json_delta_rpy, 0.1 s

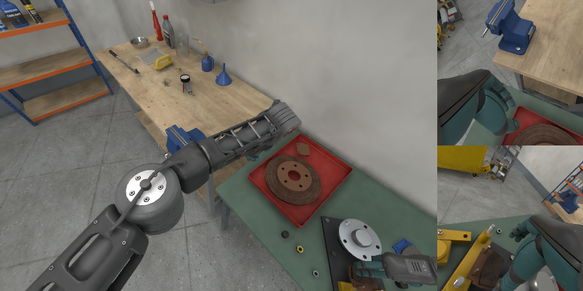R 286 -474 122, -1 0 -100, 15 99 0, 96, tips 15 -9 124, 24 103 125, 6 103 126, -10 40 66. L 634 -126 240, 24 -44 -86, 4 -89 46, 23, tips 15 -28 124, 20 -66 126, 3 -66 126, -12 -66 122. Base. Camera 234 5 780, 61 4 -79, 7 -100 0

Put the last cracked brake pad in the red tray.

{"left": {"grip": 0.23}}
